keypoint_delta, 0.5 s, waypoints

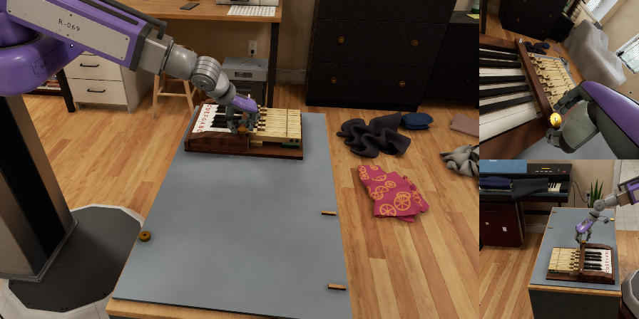R 8 562 885, 0 100 0, 88 0 48, 36, tips 15 22 122, 24 73 123, 6 73 122, -9 31 78, -18 32 70. Base. Camera 663, 0 61 79, 100 0 0

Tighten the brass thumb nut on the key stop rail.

R499501501512500507487500492t500506500i500492500m500492500r500500500l500500501
